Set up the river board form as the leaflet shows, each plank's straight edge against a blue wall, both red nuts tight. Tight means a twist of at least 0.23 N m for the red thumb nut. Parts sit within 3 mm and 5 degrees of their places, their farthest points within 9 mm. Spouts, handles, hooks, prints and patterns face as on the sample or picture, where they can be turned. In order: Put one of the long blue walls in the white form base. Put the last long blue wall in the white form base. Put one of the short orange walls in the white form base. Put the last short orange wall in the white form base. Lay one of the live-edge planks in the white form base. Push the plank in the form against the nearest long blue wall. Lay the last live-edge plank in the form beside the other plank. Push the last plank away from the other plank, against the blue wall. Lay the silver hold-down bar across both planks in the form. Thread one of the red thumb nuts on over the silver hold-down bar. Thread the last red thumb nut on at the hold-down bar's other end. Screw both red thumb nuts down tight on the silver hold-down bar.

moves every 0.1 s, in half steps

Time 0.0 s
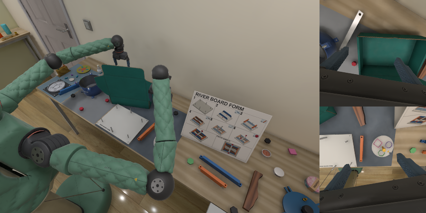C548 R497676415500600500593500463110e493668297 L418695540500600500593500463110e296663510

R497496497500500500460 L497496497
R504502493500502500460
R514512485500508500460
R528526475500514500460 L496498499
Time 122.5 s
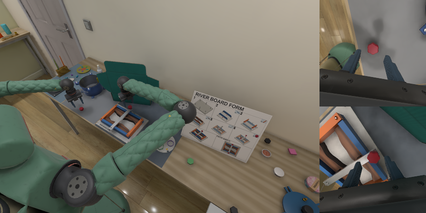C548 R436728461501600500581500559055e527651375 L329742473500600500572500569055e210671435

L501498498500392500500e508500508
L501498498500392500500
L501496496500390500500
L501498496500388500500e510504509
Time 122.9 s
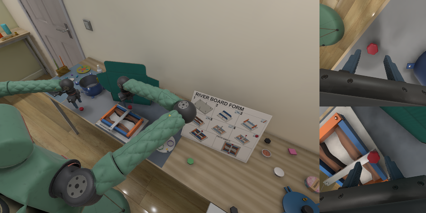C548 R436728461501600500581500558055e527651375 L329743473500600500497500600055e210672435

L502496499500392500500
L501496498500390500500
Re493508509 L501498496500390500500e508500508
L501496496500392500500
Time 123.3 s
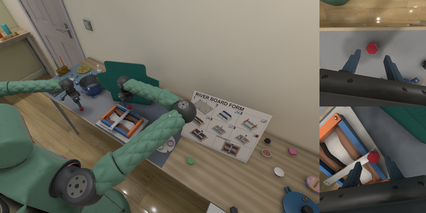C548 R436728461501600500581499558055e527651375 L329743473500600500424500565055e210672435

L501494498500390500500
L501496498500392500500e510502509
L501498496500402500500
L501498496500420500500
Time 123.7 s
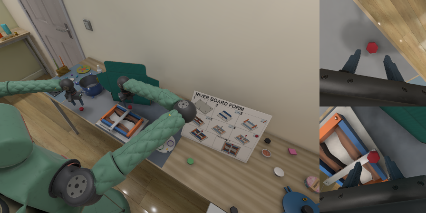C548 R437728461501600500581500558055e527650375 L329742473501600500400501495055e210672435

L501498498500454500500
L502496499500484500500
hold
hold
hold
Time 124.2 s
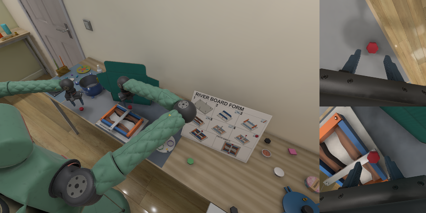C548 R437728461501600500581500558055e527650375 L329743473501600500402501481055e210672435

hold
R503498497 L501496496
R504498495 L504496495
hold
hold
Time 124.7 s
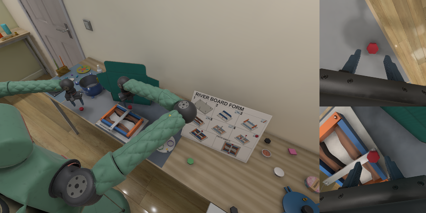C548 R437728460500600500581500558055e527650374 L330742473501600500402501482055e210672435

L501496498
hold
R502506499 L501502498500502500500
R504528499 L501516498500508500500
R505544497 L502532499502512501500e515506513
R503546497 L502550499501512502500e516510517
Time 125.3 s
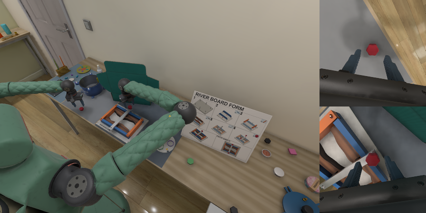C548 R437734460501600500581500558055e527654375 L330746473501600500401501487055e210673436

R501534498500500500460 L501554498500510500500e515516513
R501516498500500500460 L501538496500506500500
R499500496502500501460 L501522496
R501496496502500501460 L501512496
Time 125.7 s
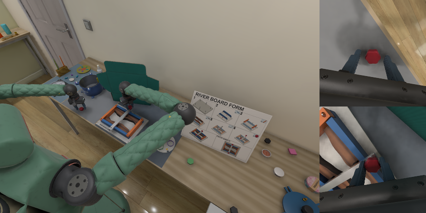C548 R437739461500600500581500558032e527656376 L330756473500600500400500491055e211676437

R503496497500500500490 L501504498
R501496496500500500490 L501500498
R501496496500500500490
L503498497500500500460
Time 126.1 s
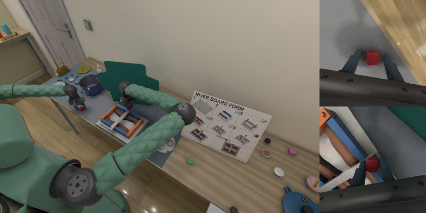C548 R437739461500600500581500558031e527656376 L330757473500600500400500491055e211676437

L501496496500500500460
L501496498500500500460
L501496498500500500464
hold
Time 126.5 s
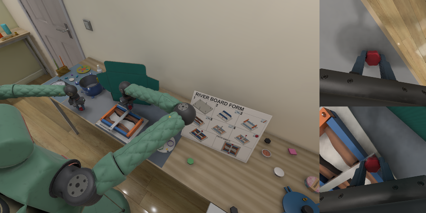C548 R437739461500600500581500558031e527656376 L330757473500600500400500491031e212676437

hold
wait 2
L501480496
L504460495
L511440491500498500500
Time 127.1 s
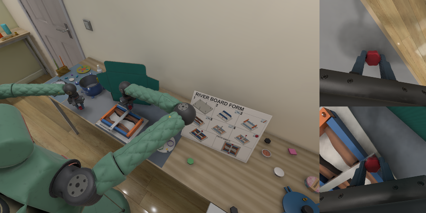C548 R437739461500600500581500558031e527656375 L330752473500600500400500491031e211675436

L521424483500494500500
L540420468500490500500e530474527
L561426453500486500500e545470539
L574436444500484500500
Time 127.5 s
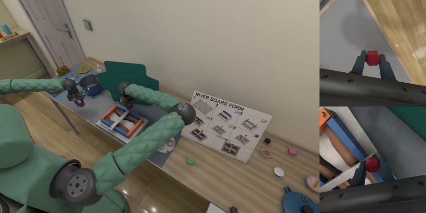C548 R437739461500600500581500558031e527656375 L341736465500600500402501482031e216669441

L579444439499482502500
L584454436500480500500
L588468431500480500500
L588484431498480499500e593484561
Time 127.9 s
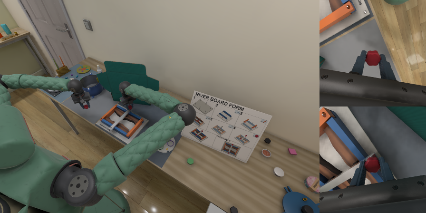C548 R437739461500600500581500558031e527657375 L359728452500600501405500468031e231665452

L590494431498480499500e597486560
L590498430500480500500e606492559
L590498431500480500500e610496553
L592496430501478498500e617498549
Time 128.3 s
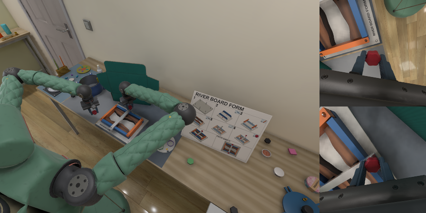C548 R437739461500600500581500558031e527656376 L376728439500600500410500456031e254661465

L590496431501478498500e619498541
L590498431500480500500e622500538
L590498431500480500500e626496531
L582504438500480500500
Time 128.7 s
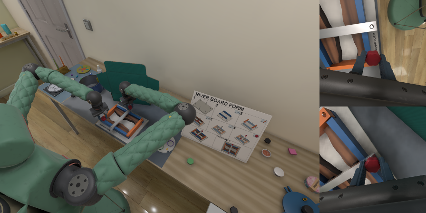C548 R437739461500600500581500558031e527656376 L398728423500600500420500440031e281659473

L569512446498484499500
L549516460499488498500
L530518473501492498500
L514510485
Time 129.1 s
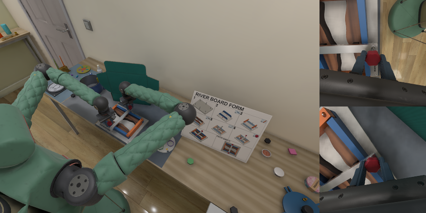C548 R437739461500600500581500559031e527656376 L408732416500600500425500434031e298661475

L504502495
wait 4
L499498498
hold
L499498498
